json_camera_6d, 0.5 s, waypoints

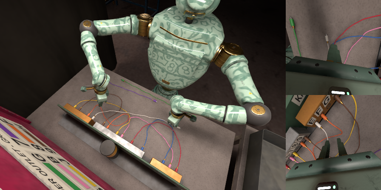R -270 48 809, -28 60 75, -42 -78 47, 24. L 203 181 786, 14 66 74, -71 59 -39, 0. Base. Camera 842, 4 -52 -85
{"right": {"position": [-0.270, 0.048, 0.809], "rotation": [-0.862, 0.183, -0.473, -0.421, -0.777, 0.468], "gripper": 0.024}, "left": {"position": [0.203, 0.181, 0.786], "rotation": [0.693, 0.467, -0.549, -0.706, 0.592, -0.388], "gripper": 0.000}, "base": [0.000, 0.000, 0.000]}

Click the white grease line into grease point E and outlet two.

{"right": {"position": [-0.270, 0.048, 0.809], "rotation": [-0.862, 0.183, -0.473, -0.421, -0.777, 0.468], "gripper": 0.024}, "left": {"position": [0.221, 0.190, 0.810], "rotation": [0.814, 0.389, -0.431, -0.566, 0.695, -0.443], "gripper": 0.024}, "base": [0.000, 0.000, 0.000]}
